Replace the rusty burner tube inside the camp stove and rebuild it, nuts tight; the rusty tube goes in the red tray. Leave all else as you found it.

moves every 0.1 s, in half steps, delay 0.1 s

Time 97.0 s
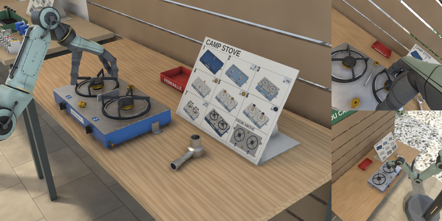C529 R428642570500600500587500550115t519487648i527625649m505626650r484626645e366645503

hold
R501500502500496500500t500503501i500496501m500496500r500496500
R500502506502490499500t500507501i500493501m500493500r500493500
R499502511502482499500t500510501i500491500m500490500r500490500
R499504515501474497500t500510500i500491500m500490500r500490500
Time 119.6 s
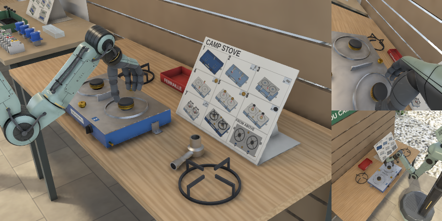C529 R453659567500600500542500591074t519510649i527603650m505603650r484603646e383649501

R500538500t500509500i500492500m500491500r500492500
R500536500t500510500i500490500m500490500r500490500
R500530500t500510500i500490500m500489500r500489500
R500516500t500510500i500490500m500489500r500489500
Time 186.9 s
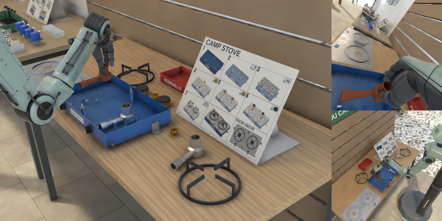C529 R432654621499599514492486599027t518535648i528581650m505580649r484575645e394645525

B511500504
hold
Rt505528490i499481494
hold
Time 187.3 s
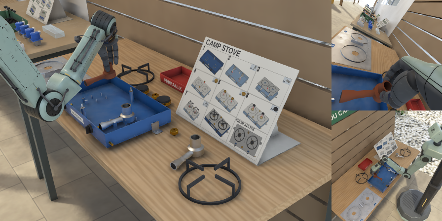C529 R431653623499599514490486599027t518535648i528581650m505580649r484575645e396645527

hold
R503502503
hold
hold
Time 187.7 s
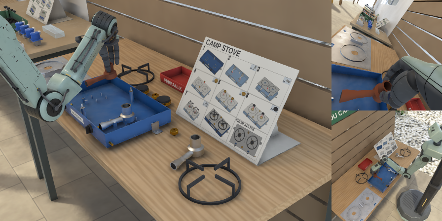C529 R433654623499599514491486599027t518535648i528581650m505580649r484575645e396645527

hold
hold
R511500503500506500500
R524498503500514500500
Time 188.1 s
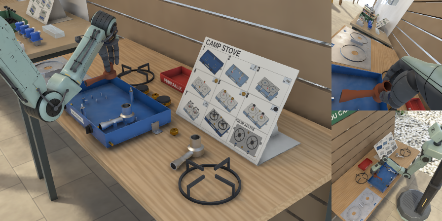C529 R434654623499599514493486599027t518535648i528581650m505580649r484575645e396645527

R539498504500524500500
R551500506500530500500
R557502506500534500500
R559500508500536500500
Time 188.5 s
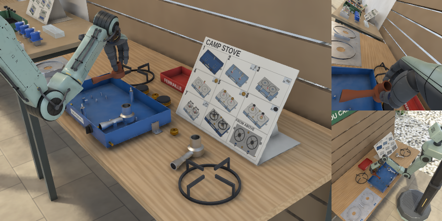C529 R444654624501599513514487598027t518535648i528581650m505580649r484575645e398644528

R560498510499536498500
R561500507499534498500
R561500507501534497500t506528490
R562500509501536497500
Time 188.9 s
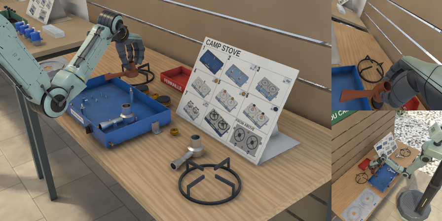C529 R458654626505599512540487591027t519535648i528581650m505580649r484575645e400643531

R560498510499536498500
R559500508499536498500
R560500510501536497500
R560502510501536497500
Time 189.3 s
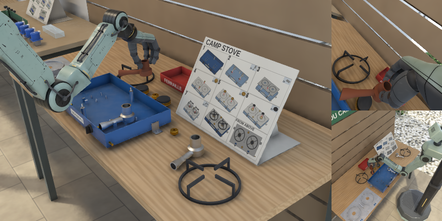C529 R471655628508599511563487576027t520535648i528581650m505580649r484575645e403640535

R560504510499536498500
R562506509499536498500
R560506510499536498500
R560508510499536498500
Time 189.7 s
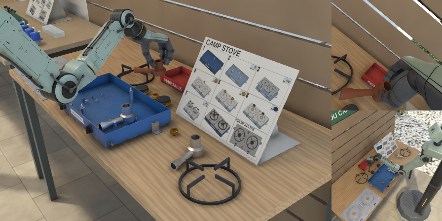C529 R485656630511599507582487556027t520535648i528581650m505580649r484575645e408635542

R560508510501534497500
R560508510501534497500
R560508510499536498500t503528490m501491497
R560508510499536498500
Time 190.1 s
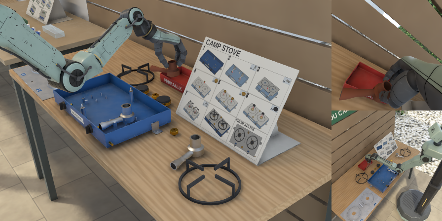C529 R499659632512599504594487532027t520535648i528581650m505580649r484575645e414628550

R558508508499534498500
R551506508500530500500
R538502506502522499500
R525500504501514497500
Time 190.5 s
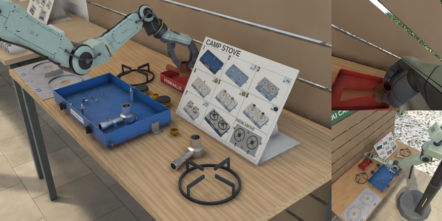C529 R510661634513599502599487511027t519535648i528581650m505580649r484575645e420618558

R513500502499508498500
hold
hold
hold
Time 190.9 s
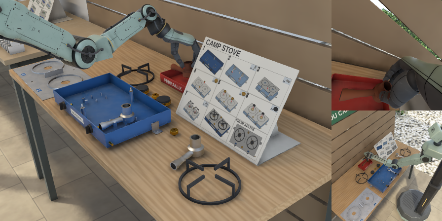C529 R512661634513599501599487507027t519535648i528581650m505580649r484575645e421616559

R504502501505502503500
R508508504508506506500
R508528504508504506500
R505546503
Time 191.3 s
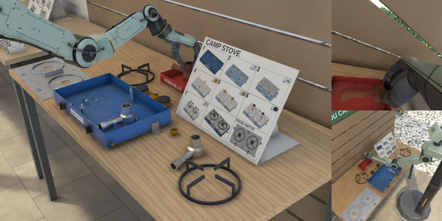C529 R513664635511599505599489504027t519535648i528581650m505580649r484575645e423615559

R502548499
R500538500
R499528498
R499522498t503521494i499485496m501493498
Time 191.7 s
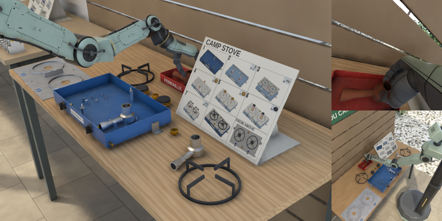C529 R513673635510599505599489505027t519535648i528581650m505580649r484575645e423615559

R500514500t501507498i499495499m500498499
Rt500499500i500501500m500501500
Rr500501500
Ri500501500m500501500r500502500
Rt501500500i500501500m500501500r500502500
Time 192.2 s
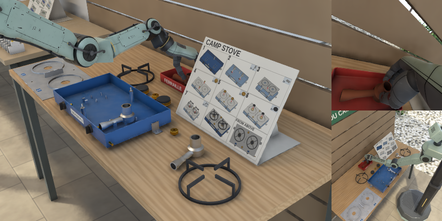C529 R513675635510599505599489504031t519532648i528583650m505582650r484577645e423614559

Rt500498500i500503500m500503500r500504500
Rt500492500i500507500m500507500r500509500
Rt500492500i500506500m500507500r500510500
Rt500495500i500502500m500503500
hold
